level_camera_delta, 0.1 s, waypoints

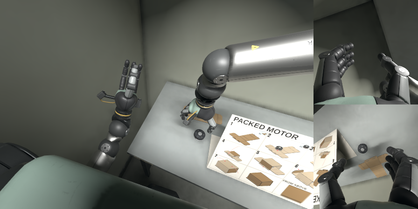R 176 476 287, 11 99 8, -71 2 70, 99, tips 0 -59 145, 23 58 147, 0 58 147, -23 58 147. L -74 248 348, 30 -82 48, 21 -44 -87, 60, tips 0 40 145, 23 -38 147, 0 -38 147, -23 -38 147. Base. Camera 687, 0 78 63, 100 0 0

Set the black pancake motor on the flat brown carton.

R537598532501499500499t500500501 L500500499500499501499t500499500i500500499m500500499r500500499 B500500500
